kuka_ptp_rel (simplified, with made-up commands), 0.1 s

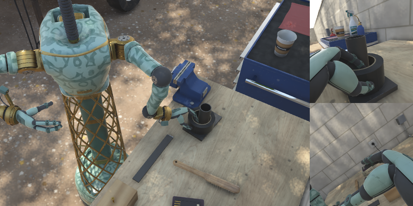R joints 148 75 29 123 23 -27 -23, 358 -94 329, -22 97 -11, 97 23 4, 81, tips 13 -10 103, 18 89 104, 3 90 105. L joints 102 25 4 117 61 85 53, 304 416 49, 45 56 -70, 49 -81 -33, 23, tips 13 -21 104, 18 -57 106, 3 -56 106. Torso joints 783. Camera 1080 72 1159, -63 15 -76, 23 97 0

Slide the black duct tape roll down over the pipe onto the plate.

L: PTP_REL {A1 0.81, A2 0.07, A3 -0.18, A4 0.62, A5 0.08, A6 0.08, A7 -0.18}
L: GRIP(22.6)
